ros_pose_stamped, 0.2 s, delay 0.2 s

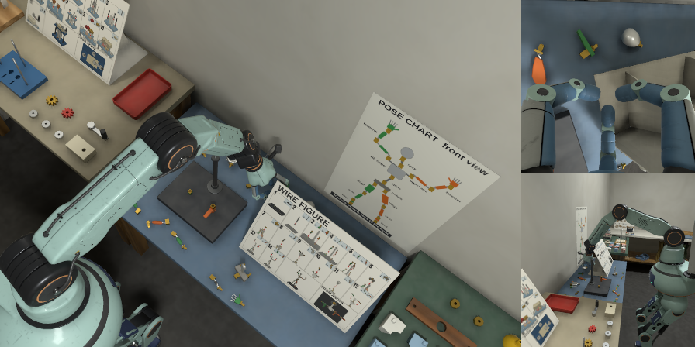R 589 -236 774, 17 -47 -87, -65 -71 26, 21, tips 0 -19 133, 16 9 132, -16 9 133. Base. Camera -41 -463 2192, 41 18 -89, 57 -82 9
pose: {position: {x: 0.5893, y: -0.2364, z: 0.7742}, orientation: {x: 0.910, y: -0.324, z: 0.163, w: 0.199}}
gripper: {position: 0.0210}
thumb: {thumb_x: 0.0000, thumb_y: -0.0189, thumb_z: 0.1329}
index: {index_x: 0.0157, index_y: 0.0093, index_z: 0.1323}
middle: {middle_x: -0.0160, middle_y: 0.0092, middle_z: 0.1326}
base: {forward: 0.0000, left: 0.0000, turn_left: 0.000}

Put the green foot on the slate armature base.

pose: {position: {x: 0.6128, y: -0.2381, z: 0.7561}, orientation: {x: 0.910, y: -0.324, z: 0.163, w: 0.199}}
thumb: {thumb_x: 0.0000, thumb_y: -0.0189, thumb_z: 0.1324}
index: {index_x: 0.0151, index_y: 0.0089, index_z: 0.1319}
middle: {middle_x: -0.0163, middle_y: 0.0093, middle_z: 0.1328}
base: {forward: 0.0000, left: -0.0001, turn_left: 0.000}
